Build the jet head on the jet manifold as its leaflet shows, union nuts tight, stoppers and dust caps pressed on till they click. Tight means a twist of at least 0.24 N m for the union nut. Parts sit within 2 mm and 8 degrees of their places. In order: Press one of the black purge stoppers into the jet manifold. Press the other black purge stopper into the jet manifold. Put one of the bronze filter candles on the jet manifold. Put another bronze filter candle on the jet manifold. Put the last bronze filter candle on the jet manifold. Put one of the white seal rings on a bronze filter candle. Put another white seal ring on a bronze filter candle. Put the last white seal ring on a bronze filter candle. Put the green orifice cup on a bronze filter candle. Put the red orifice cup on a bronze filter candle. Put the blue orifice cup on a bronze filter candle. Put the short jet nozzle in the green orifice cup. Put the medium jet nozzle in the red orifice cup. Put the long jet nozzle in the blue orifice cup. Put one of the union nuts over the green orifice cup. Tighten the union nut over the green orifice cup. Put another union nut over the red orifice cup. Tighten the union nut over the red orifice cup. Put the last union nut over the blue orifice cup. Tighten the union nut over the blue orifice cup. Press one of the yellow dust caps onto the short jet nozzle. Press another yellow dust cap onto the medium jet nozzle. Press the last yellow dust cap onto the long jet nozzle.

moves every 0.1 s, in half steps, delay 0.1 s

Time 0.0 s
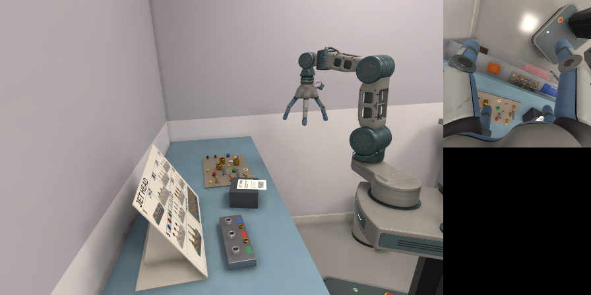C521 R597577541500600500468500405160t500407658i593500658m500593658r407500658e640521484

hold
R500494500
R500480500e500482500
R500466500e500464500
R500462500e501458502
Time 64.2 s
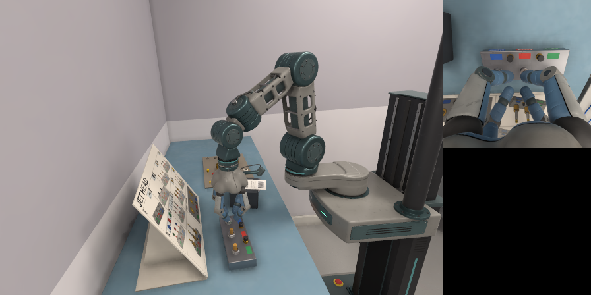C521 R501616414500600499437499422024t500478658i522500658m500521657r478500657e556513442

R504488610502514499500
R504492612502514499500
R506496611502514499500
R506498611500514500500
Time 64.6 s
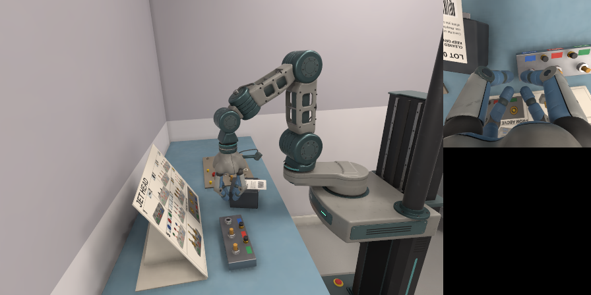C521 R501612437500600500429500429024t500478658i522500658m500521657r478500657e563513453

R506500611500514500500
R504500612502516499500
R503500611502516499500
R504502610500514500500
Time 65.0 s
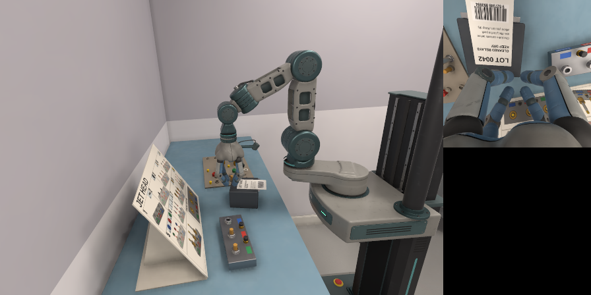C521 R502612460500600499422500437024t500478658i522500658m500521657r478500657e566513461

R506502611501514502500
R506502611503514500500
R505504607502514499500
R502506604500514500500
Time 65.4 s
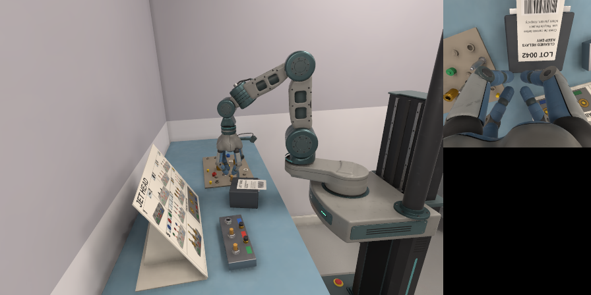C521 R503612484500600500416500446024t500478658i522500658m500521657r478500657e565513469

R504508591501512502500
R504510573501510502500
R502512548
R501512528502504499500
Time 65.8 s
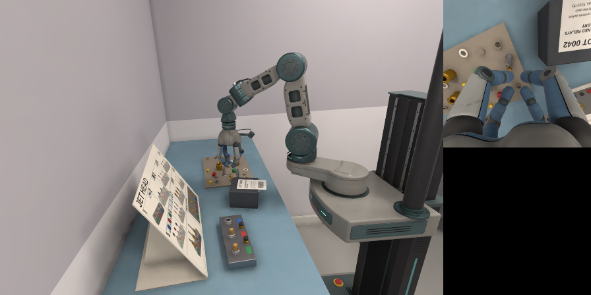C521 R504614503500600499412500453024t500478658i522500658m500521657r478500657e561514477

R500508513
hold
R500500500501500502500
hold
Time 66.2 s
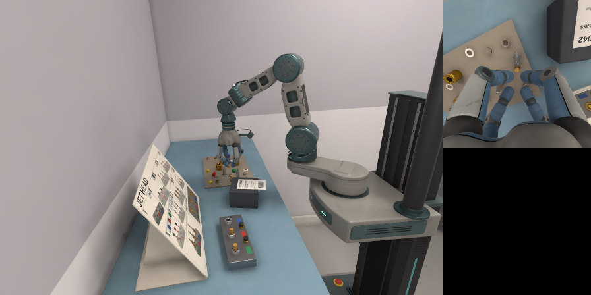C521 R504616507501600500411500455024t500478658i522500658m500521657r478500657e560515480

R500500500
R500510500
R500528500
R502546499
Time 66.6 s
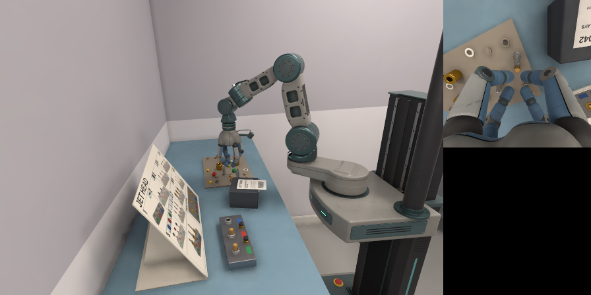C521 R504617507500600500411500455024t500478658i522500658m500521657r478500657e560515480

R502558499
R500556500
R500544500
R500532500
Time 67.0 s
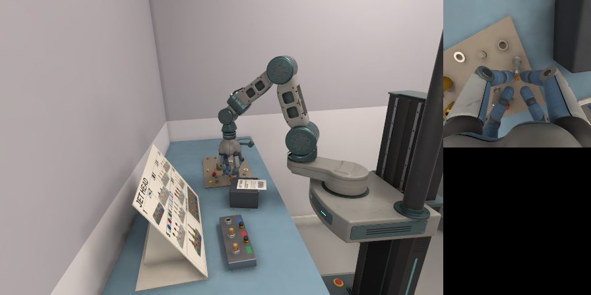C521 R504628507500600500411500455024t500478658i522500658m500521657r478500657e554516482

R500522500
R500514500
hold
hold
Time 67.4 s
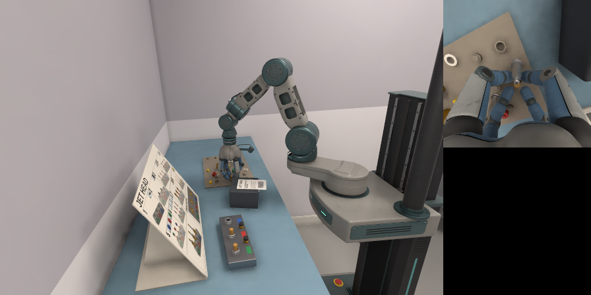C521 R504633507500600500411500455024t500478658i522500658m500521657r478500657e551518484

hold
R500490500
R500476500
R502462499
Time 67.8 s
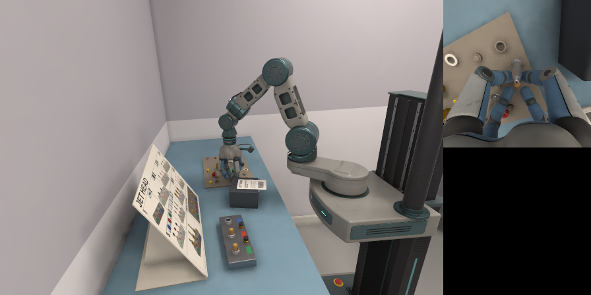C521 R504632507500600500411500455024t500478658i522500658m500521657r478500657e551518484

R500452500
R500446500
R500444500
R500456500
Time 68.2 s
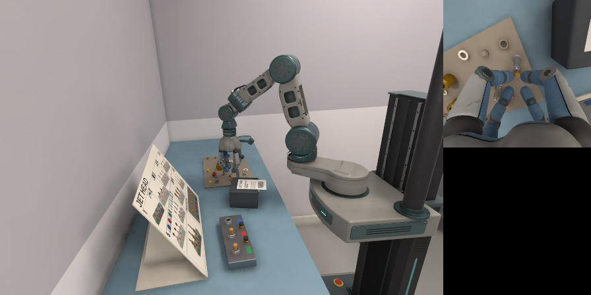C521 R504621507500600500411500455024t500478658i522500658m500521657r478500657e557515481

R498472501
R498486501
hold
hold
